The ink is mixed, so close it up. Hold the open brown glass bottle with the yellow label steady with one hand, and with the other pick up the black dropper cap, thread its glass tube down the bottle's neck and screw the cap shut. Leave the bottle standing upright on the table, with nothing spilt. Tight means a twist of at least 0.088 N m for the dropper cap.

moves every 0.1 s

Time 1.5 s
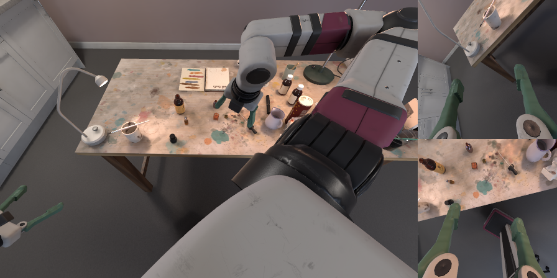C558 R516603339495597525584518449100e578541329 L368635284511555583585538464100e410608198

hold
R498501503501498500500
R496503507502496501476
R491507515503491502500
R485511523505485502500
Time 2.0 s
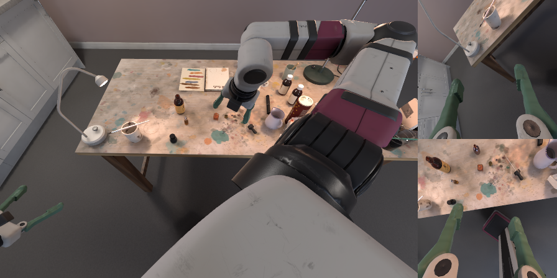C558 R513606344490596528589521459086e578546329 L368635284511555583585538464100e410608199

R479515531508480502500
R474518537510477502500
R470520538511475502500
R468521538512475501500
R468520536513477500500
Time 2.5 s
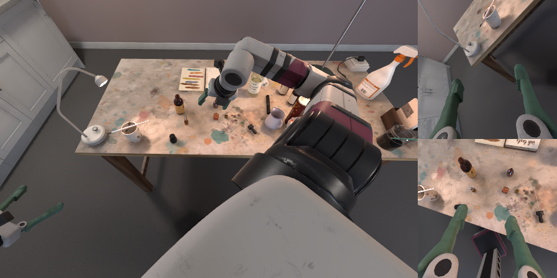C558 R498617363473589536596526506076e571574329 L368635284511555583585538464100e410608198

R468520534513478500500
R467519533513479499500
R467519531513479498500
R467519529513480497500
R467519528513481496500
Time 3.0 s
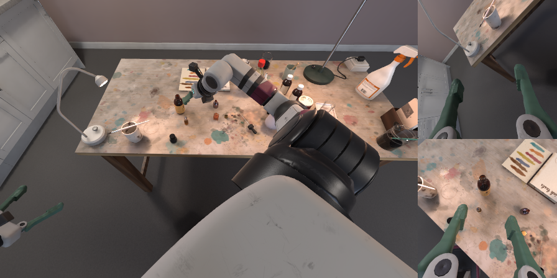C558 R480628381461582543586516548076e554593328 L368635284511555583585538464100e410608198

R468517526513483496500
R470516523512484496500
R476512518510487497500
R485508512507492498500
R492503507504496499500
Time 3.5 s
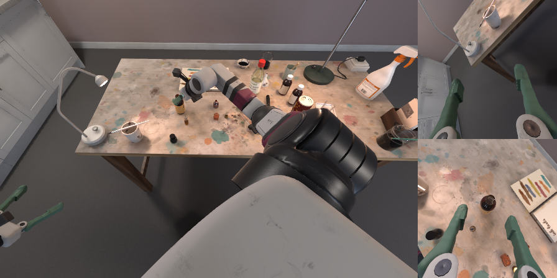C558 R467635391456577546573501569076e539599328 L368635284511555583585538464100e410608198

hold
hold
R501500500
hold
R500501501
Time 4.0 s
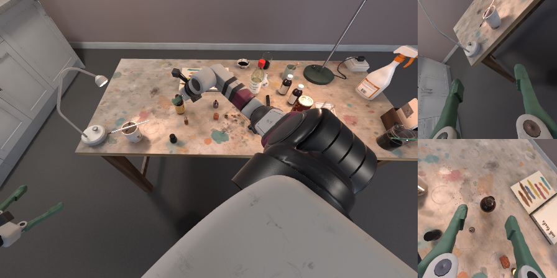C558 R467635391456577546573500569076e538599328 L368635284511555583585538464100e410608199

R498506503
R496513505
R493522509
R490528513
R487530515
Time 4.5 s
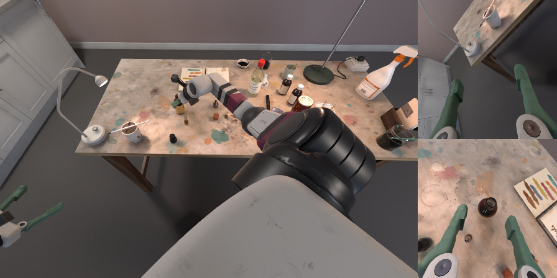C558 R463646396456577546572500569076e531600328 L368635284511555583585538464100e410608199

R486528515501500500488
R488522513
R491516510
R494510506
R497505503
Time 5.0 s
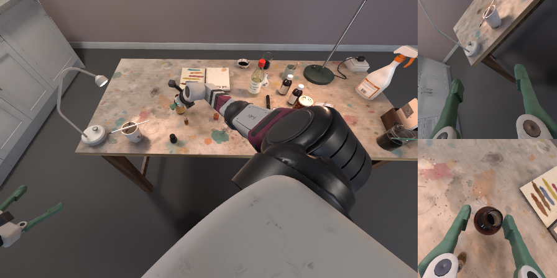C558 R458656402456577546572500569064e518596331 L368635284511555583585538464100e410608198

hold
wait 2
R500500500500500500469
hold
R500500500
hold
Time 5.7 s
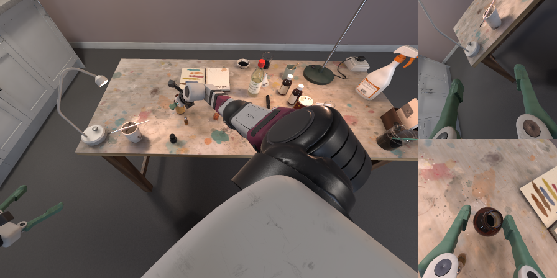C558 R458656402456576547572500569063e517595331 L368635284511555583585538464100e410608199

hold
hold
hold
hold
hold
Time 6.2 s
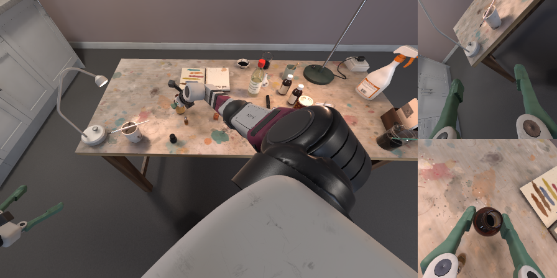C558 R458656402456576547572500569046e517595331 L368635284511555583585538464100e410608198

hold
hold
hold
R500496499 L503498504501500499500
R499490499 L506497509501501498478
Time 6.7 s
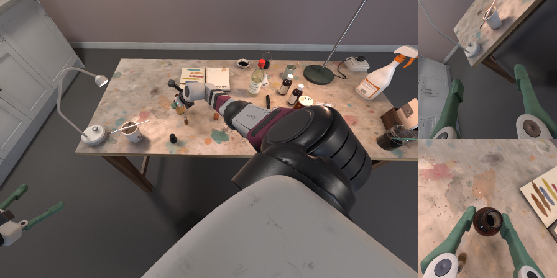C558 R458655402456577547572500569046e518596331 L369635285512554583585537464100e410608199

R495482497500499500500 L511494516502502496500
R489475492500497500500 L515492522503503494500
R481471485500494500500 L519490528503504493500
R475470479500493500500 L522489531503504492500
R471470475500492500500 L523488533504504491500
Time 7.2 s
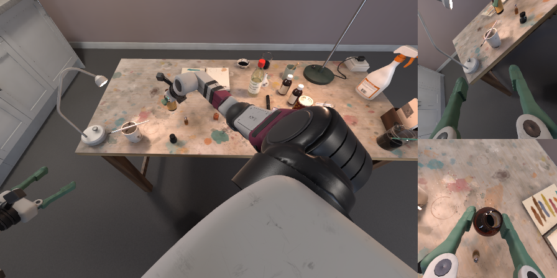C558 R448641394452577543566499575046e519597330 L379630300524547585587528460079e412609209

R470471473500492500500 L523487532504504491500
R471472470499492501500 L524487532503504492500
R472472469499492501500 L524487532503504492500
R473472468500492500500 L524486531503503492500
R474472466500493500500 L525485531503503492500
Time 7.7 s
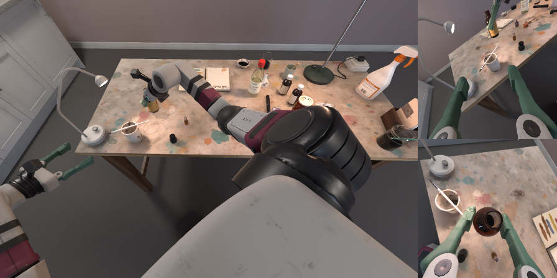C558 R433625377446576536555499584046e513598328 L392622318537537585588516455078e415608224

R475473463500493500500 L525485531503504492500
R476474463500493500500 L525485530503504492500
R478476465499494500500 L526485530502503492500
R481479469499495500500 L526485530502503492500
R486484478 L526486529502502493500
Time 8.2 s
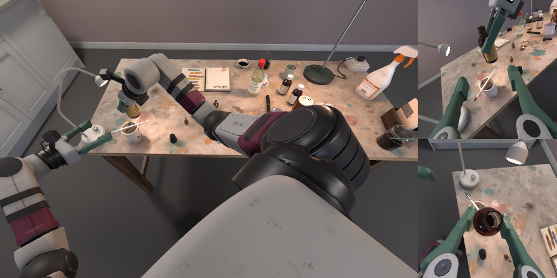C558 R421613359443577530546500589046e503598324 L407614335548526584586505449078e419603239

R492491486500498500500 L525489528501502494500
R497496493 L521493525501502495500
R499498498 L516497522
L511500515500500499500
L506501508
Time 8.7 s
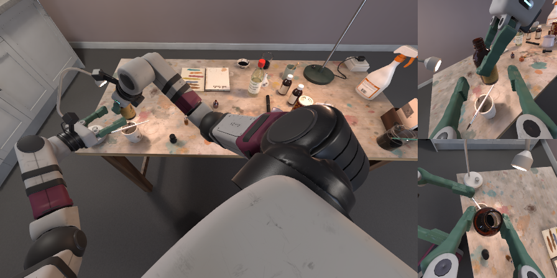C558 R419611357443577529545500590046e500598322 L416612347551522583585500448078e423598249

L502501503
hold
hold
hold
L503501504
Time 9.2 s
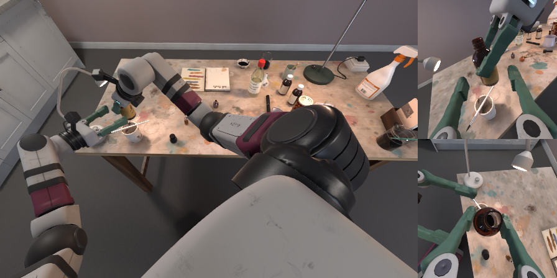C558 R419611357443577529544500590046e500598322 L417612348551522583585500448078e423598250

L505502508
L509503514
L512505519500500500486
L512505520
L510504517
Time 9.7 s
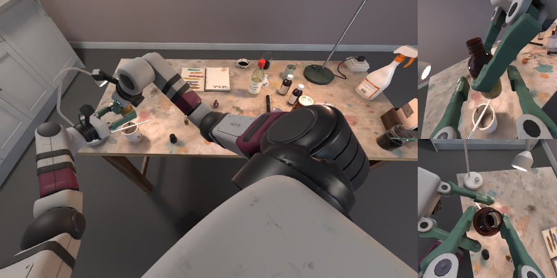C558 R419611357443577529545500590046e500598322 L422615356551522583585500448074e424591256

L506503510
L502501505
L501500501
hold
hold
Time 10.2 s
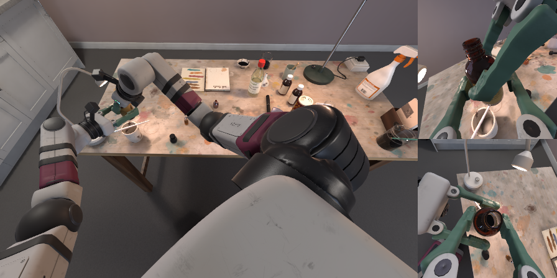C558 R419611357443577529545500590046e500598322 L423615359551522583585500448064e424586260

L500500500500500500469
hold
hold
hold
hold
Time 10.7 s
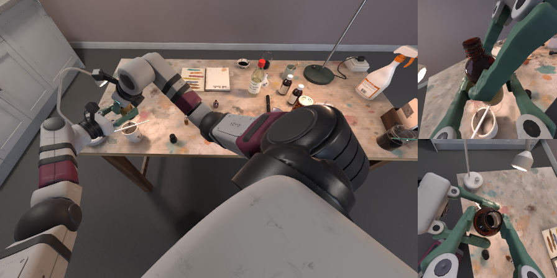C558 R419611357443577529545500590046e500598322 L423615359551522583585500448056e424586260

hold
hold
hold
hold
hold
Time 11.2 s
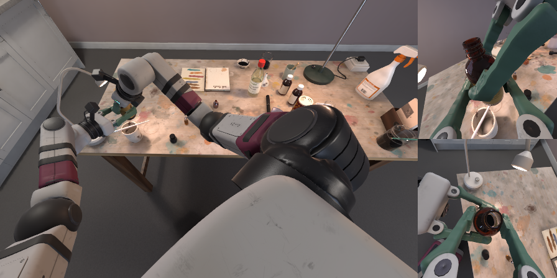C558 R419611357443577529545500590046e500598322 L423615359551522583585500448044e424586260

hold
hold
R501500500500500500514
hold
hold
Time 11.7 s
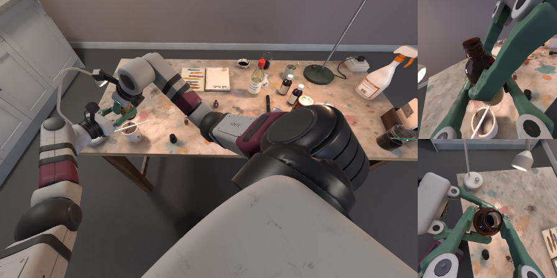C558 R419611357443577529544500590046e500598322 L423615359551522583585500448043e424586260

hold
hold
hold
hold
hold
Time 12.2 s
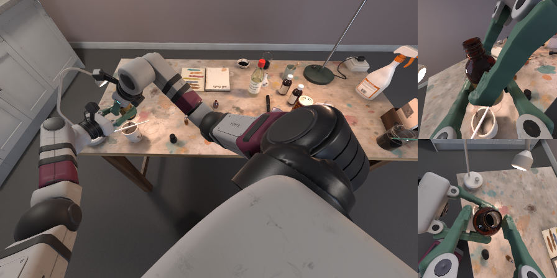C558 R419611357443577529545500590060e501598322 L423615359551522583585500448043e424586260

R501498499
R504494497
R510489495500500500510
R516485494
R524486495499501500500
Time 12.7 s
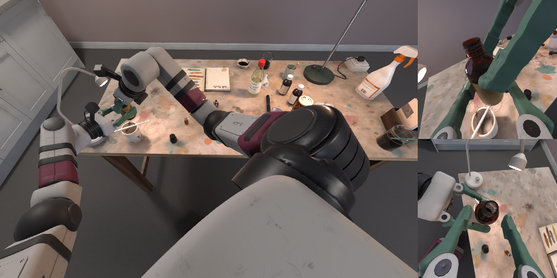C558 R425606355442577529545500589060e503598324 L423615359551522583585500448043e424586260

R533491497
R540499501498502500500
R545508505497503500500
R548515507497504499500
R548518507497504499500
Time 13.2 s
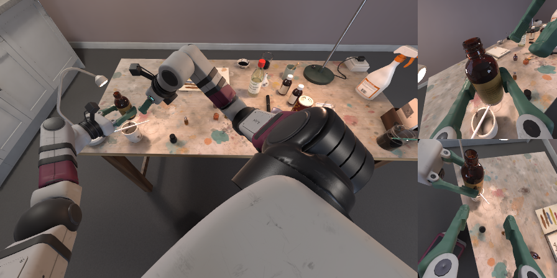C558 R448609356444578529550503587070e524599328 L423615359551522583585500448043e424586260

R546519507498504499500 L500499499499500501500
R545520507498505498500 L498500498498500502500
R545521506498506498500 L497501497496500504500
R544521507498506498500 L497500496494500506500
R544521507498506498500 L497500496494500506500
